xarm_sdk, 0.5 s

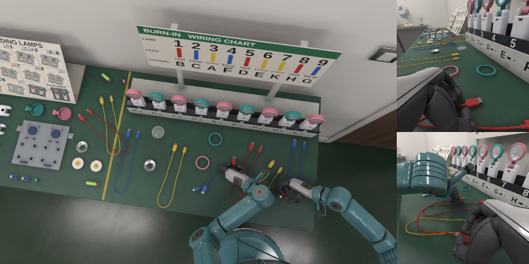R 400 2 60, -40 47 -79, 76 64 0, 1, tips 18 34 107, 18 57 108, 6 44 68. L 504 203 9, 60 2 -80, 4 -100 1, 16, tips 17 -25 106, 17 -69 107, 6 -43 74. Base. Camera 291 333 1357, 24 3 -97, 15 -99 1
right.set_servo_cartesian([399.9, 2.0, 60.1, -179.9, -38.1, 130.1])
right.set_gripper_position(11)
right.move_thumb(18.4, 34.0, 106.6)
right.move_index(18.5, 56.8, 107.6)
right.move_middle(6.3, 43.8, 68.3)
left.set_servo_cartesian([504.5, 203.0, 9.0, 179.6, -36.7, 2.3])
left.set_gripper_position(141)
left.move_thumb(16.6, -25.3, 106.0)
left.move_index(17.0, -69.0, 107.4)
left.move_middle(6.1, -43.4, 74.3)
base.move(0.0, 0.0, 0.0)

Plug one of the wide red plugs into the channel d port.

right.set_servo_cartesian([400.2, 1.8, 60.3, -180.0, -38.1, 130.1])
right.set_gripper_position(0)
right.move_thumb(18.5, 36.8, 105.1)
right.move_index(18.5, 54.3, 106.2)
right.move_middle(6.2, 43.9, 68.5)
left.set_servo_cartesian([516.4, 204.9, -6.6, 179.7, -36.8, 0.4])
left.set_gripper_position(138)
left.move_thumb(16.6, -25.7, 105.3)
left.move_index(16.4, -69.1, 107.3)
left.move_middle(6.1, -43.4, 74.4)
